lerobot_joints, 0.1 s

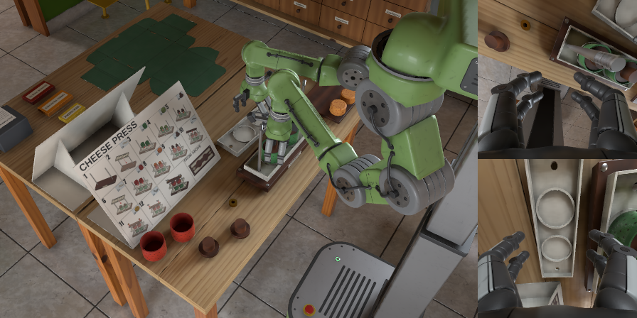R joints -8 15 26 46 34 -107 -130, 563 -130 72, 0 -1 -100, -99 13 0, 101, tips 19 -59 147, 18 58 146, -18 58 147, -18 -58 147. L joints -26 -35 66 76 129 135 -97, 374 57 174, 1 0 -100, 30 -95 1, 49, tips 19 33 147, 18 -32 147, -18 -32 146, -18 32 147. Torso joints 829. Base. Camera -14 878 1203, 35 -55 -76, -84 -54 0
{"right_j1.pos": -8.2, "right_j2.pos": 15.4, "right_j3.pos": 26.2, "right_j4.pos": 46.4, "right_j5.pos": 33.7, "right_j6.pos": -106.8, "right_j7.pos": -130.2, "right_grip.pos": 80, "right_thumb_x.pos": 18.7, "right_thumb_y.pos": -58.7, "right_thumb_z.pos": 146.5, "right_index_x.pos": 18.4, "right_index_y.pos": 58.0, "right_index_z.pos": 146.4, "right_middle_x.pos": -18.4, "right_middle_y.pos": 57.9, "right_middle_z.pos": 146.5, "right_ring_x.pos": -18.4, "right_ring_y.pos": -58.2, "right_ring_z.pos": 146.5, "left_j1.pos": -25.6, "left_j2.pos": -35.2, "left_j3.pos": 65.7, "left_j4.pos": 76.4, "left_j5.pos": 129.5, "left_j6.pos": 135.3, "left_j7.pos": -97.3, "left_grip.pos": 39, "left_thumb_x.pos": 18.9, "left_thumb_y.pos": 32.6, "left_thumb_z.pos": 146.5, "left_index_x.pos": 18.4, "left_index_y.pos": -32.4, "left_index_z.pos": 146.8, "left_middle_x.pos": -18.4, "left_middle_y.pos": -32.1, "left_middle_z.pos": 146.5, "left_ring_x.pos": -18.4, "left_ring_y.pos": 32.0, "left_ring_z.pos": 146.7, "t1.pos": 829.2, "forward.pos": 0.0, "left.pos": 0.0, "turn_left.pos": 0.0}

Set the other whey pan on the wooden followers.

{"right_j1.pos": -8.1, "right_j2.pos": 15.9, "right_j3.pos": 25.8, "right_j4.pos": 46.1, "right_j5.pos": 33.5, "right_j6.pos": -106.4, "right_j7.pos": -130.4, "right_grip.pos": 80, "right_thumb_x.pos": 18.7, "right_thumb_y.pos": -58.9, "right_thumb_z.pos": 146.5, "right_index_x.pos": 18.4, "right_index_y.pos": 58.1, "right_index_z.pos": 146.3, "right_middle_x.pos": -18.4, "right_middle_y.pos": 58.2, "right_middle_z.pos": 146.5, "right_ring_x.pos": -18.4, "right_ring_y.pos": -58.5, "right_ring_z.pos": 146.4, "left_j1.pos": -14.6, "left_j2.pos": -39.2, "left_j3.pos": 66.6, "left_j4.pos": 78.1, "left_j5.pos": 130.4, "left_j6.pos": 133.6, "left_j7.pos": -105.2, "left_grip.pos": 43, "left_thumb_x.pos": 18.9, "left_thumb_y.pos": 35.8, "left_thumb_z.pos": 146.6, "left_index_x.pos": 18.4, "left_index_y.pos": -35.0, "left_index_z.pos": 146.9, "left_middle_x.pos": -18.4, "left_middle_y.pos": -35.1, "left_middle_z.pos": 146.4, "left_ring_x.pos": -18.4, "left_ring_y.pos": 35.0, "left_ring_z.pos": 146.5, "t1.pos": 829.2, "forward.pos": -0.1, "left.pos": 0.1, "turn_left.pos": 0.0}
